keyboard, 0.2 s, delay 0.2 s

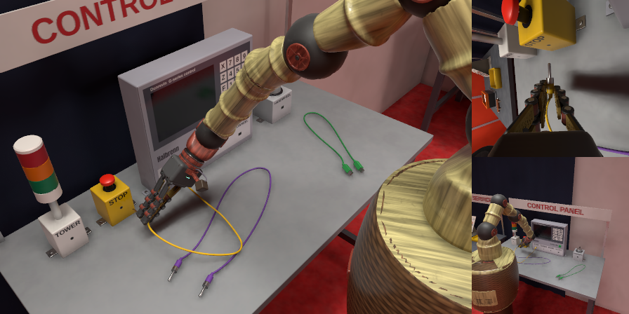R -249 809 762, -63 69 -36, 50 71 49, 14. Base. Camera 1735, -1 63 78, 100 2 0

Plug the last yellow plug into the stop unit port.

> a2 f2 w2 x14
